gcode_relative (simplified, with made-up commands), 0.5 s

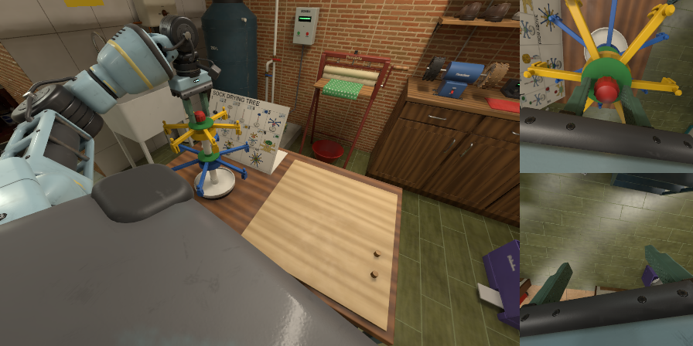R 367 -403 1197, 1 1 -100, 86 51 1, 110. L 417 550 1148, 0 -1 -100, -100 -6 0, 46. Base. Head 39 44. Camera 105 52 1426, 56 46 -69, 63 -78 0

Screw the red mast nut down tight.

T2 G91 G1 X0.0 Y0.0 Z-0.4 A-0.1 B0.5 C56.8 S45.9
